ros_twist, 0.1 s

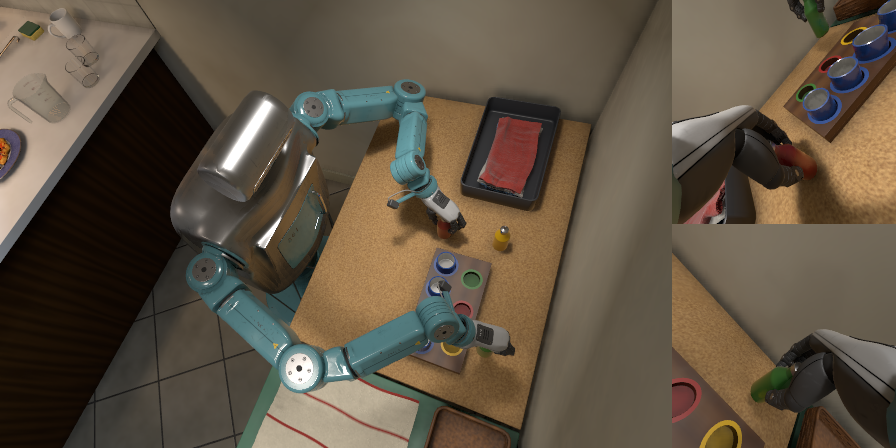R 696 -102 924, 3 0 -100, 98 19 3, 32, tips 15 22 125, 21 69 126, 4 68 125. L 497 170 864, 2 0 -100, -99 14 -2, 32, tips 16 -21 124, 21 -67 126, 3 -68 126. Base. Camera 667 -333 1984, -36 31 -88, 88 43 -21

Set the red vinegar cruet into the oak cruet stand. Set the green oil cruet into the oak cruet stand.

right_twist: {linear: {x: -0.056, y: 0.116, z: 0.003}, angular: {x: 0.00, y: 0.00, z: 0.11}}
right_gripper: {position: 0.017}
right_thumb: {thumb_x: 0.000, thumb_y: 0.000, thumb_z: 0.000}
right_index: {index_x: 0.000, index_y: 0.000, index_z: 0.000}
right_middle: {middle_x: 0.000, middle_y: 0.000, middle_z: 0.000}
left_twist: {linear: {x: 0.000, y: 0.000, z: 0.000}, angular: {x: 0.00, y: 0.00, z: 0.00}}
left_gripper: {position: 0.017}
left_thumb: {thumb_x: 0.000, thumb_y: 0.000, thumb_z: 0.000}
left_index: {index_x: 0.000, index_y: 0.000, index_z: 0.000}
left_middle: {middle_x: 0.000, middle_y: 0.000, middle_z: 0.000}
cmd_vel: {linear: {x: 0.000, y: 0.000}, angular: {z: 0.00}}
